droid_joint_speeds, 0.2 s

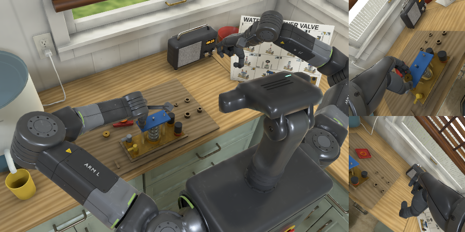R joints 99 68 -73 112 -98 80 -147, 458 -291 304, 0 0 -100, 98 21 0, 31, tips 16 15 107, 16 78 108, 6 44 74, -10 40 66, -21 39 60. L joints 114 31 -121 113 -114 46 -112, 466 56 151, -1 0 -100, -89 45 1, 20, tips 15 -30 124, 23 -64 125, 5 -64 124, -10 -41 58, -21 -41 52. Torso joints 357. Base. Camera -178 337 994, 55 -36 -75, -50 -87 5

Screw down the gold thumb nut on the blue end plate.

[0.00, 0.00, 0.00, 0.00, 0.00, 0.00, 0.00, 0.68, 0.000, 0.000, 0.000, 0.000, 0.000, 0.000, 0.000, 0.000, 0.000, 0.000, 0.000, 0.000, 0.000, 0.000, 0.000, 0.02, 0.13, -0.12, -0.24, 0.93, -0.70, -1.90, 0.79, -0.005, 0.060, 0.015, 0.005, -0.032, 0.006, 0.000, -0.026, 0.006, 0.000, 0.006, 0.007, -0.002, 0.005, 0.005, 0.000, 0.000, 0.000, 0.00]
